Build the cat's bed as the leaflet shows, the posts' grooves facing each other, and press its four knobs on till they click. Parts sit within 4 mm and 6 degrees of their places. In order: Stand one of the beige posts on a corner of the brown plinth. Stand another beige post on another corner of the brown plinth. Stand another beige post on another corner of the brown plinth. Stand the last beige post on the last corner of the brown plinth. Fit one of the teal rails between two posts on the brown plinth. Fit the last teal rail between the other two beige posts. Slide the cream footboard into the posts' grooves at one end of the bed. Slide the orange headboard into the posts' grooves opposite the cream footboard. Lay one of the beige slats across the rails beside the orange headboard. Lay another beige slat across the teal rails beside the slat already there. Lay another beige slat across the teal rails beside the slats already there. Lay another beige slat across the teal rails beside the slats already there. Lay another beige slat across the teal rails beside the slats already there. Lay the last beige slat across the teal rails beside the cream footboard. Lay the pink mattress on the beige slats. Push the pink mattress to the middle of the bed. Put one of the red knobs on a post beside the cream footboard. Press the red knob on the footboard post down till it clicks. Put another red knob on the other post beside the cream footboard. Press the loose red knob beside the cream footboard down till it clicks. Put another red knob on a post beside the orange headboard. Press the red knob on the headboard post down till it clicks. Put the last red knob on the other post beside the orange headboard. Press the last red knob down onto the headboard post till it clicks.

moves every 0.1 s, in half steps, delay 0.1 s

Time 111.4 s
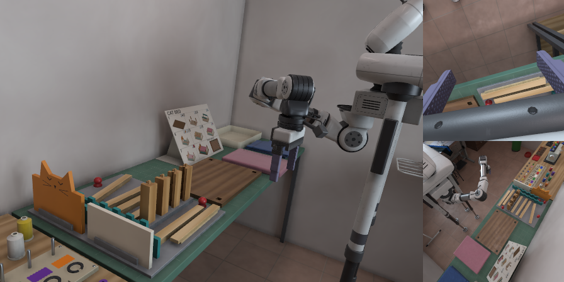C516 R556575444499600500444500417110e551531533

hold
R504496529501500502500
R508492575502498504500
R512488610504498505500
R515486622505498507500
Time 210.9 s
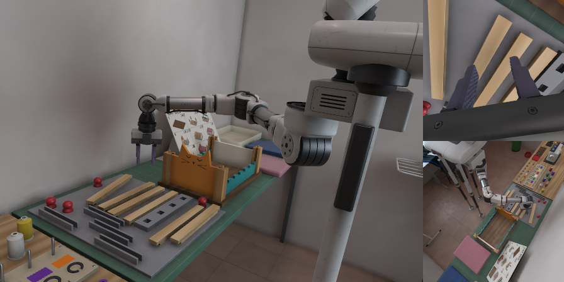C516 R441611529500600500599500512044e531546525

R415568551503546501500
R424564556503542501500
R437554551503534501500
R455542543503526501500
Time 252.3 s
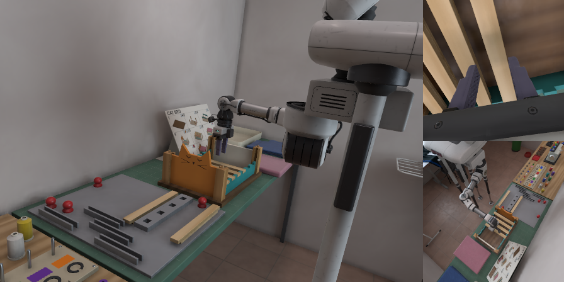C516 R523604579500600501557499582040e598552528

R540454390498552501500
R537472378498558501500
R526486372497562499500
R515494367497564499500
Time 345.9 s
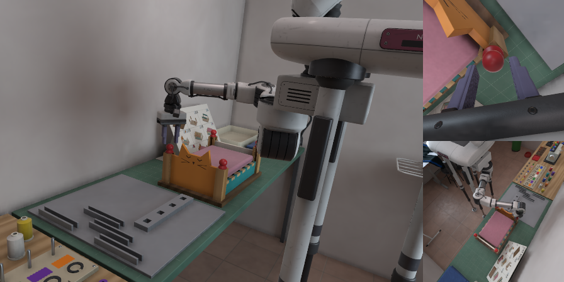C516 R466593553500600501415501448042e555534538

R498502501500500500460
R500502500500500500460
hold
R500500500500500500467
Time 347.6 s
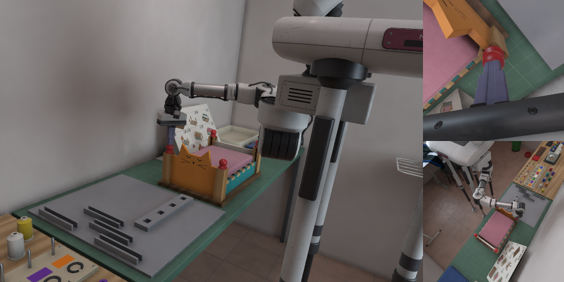C516 R466594553500600501415500448000e555535538

R502478499
R511440500
R525410498500500500540
R550404494500500500540
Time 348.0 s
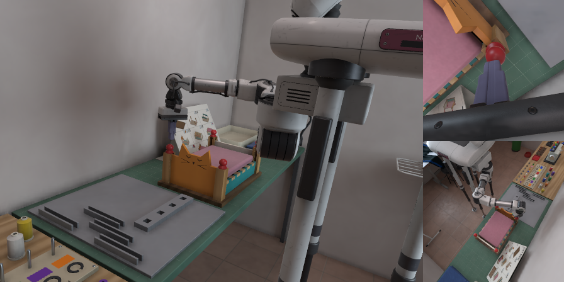C516 R469583553500600501415501448000e558530537

R572412491500500500540
R591424490500500500540
R601436487500500500540
R609448486499500498540
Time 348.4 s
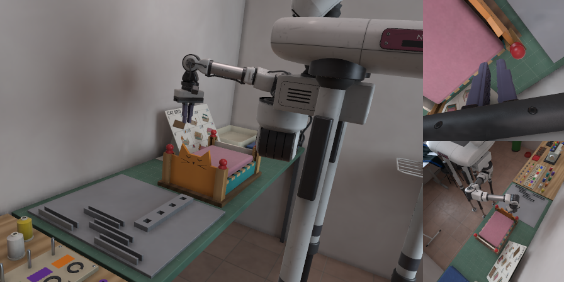C516 R487566550500600501414501448025e575522531

R611454485499500498540
R611458485497500499540
R607460487497500499540
R587468489499500498532
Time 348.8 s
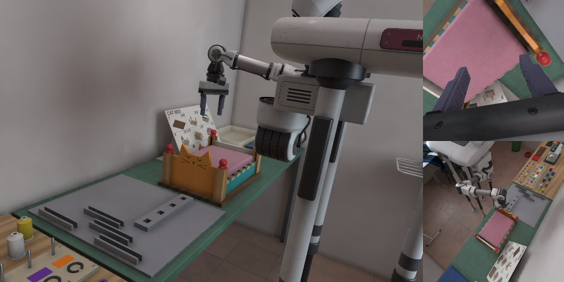C516 R511557547500600501415501448082e595521522

R564478492
R535490496
hold
hold
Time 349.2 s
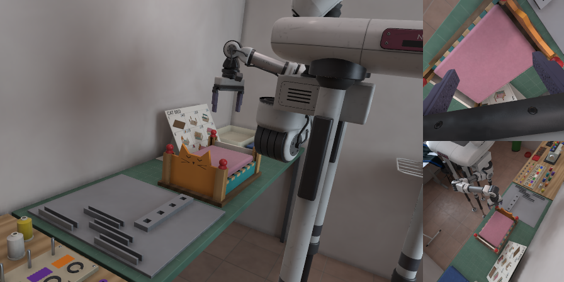C516 R519554546501600501415501448100e601521518

R498500501500500500500
R500500500
hold
hold
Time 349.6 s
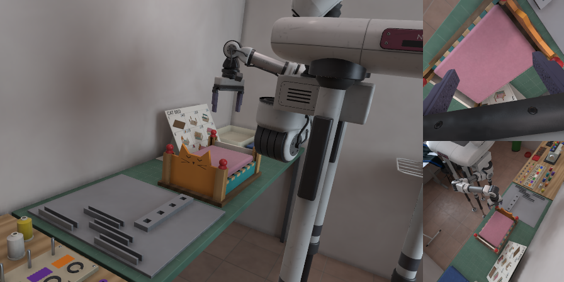C516 R519554546501600501415501448100e601521518

hold
hold
hold
hold
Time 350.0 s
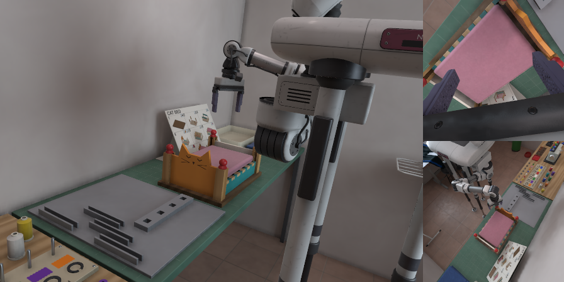C516 R519554546501600501415501448100e601521518

done
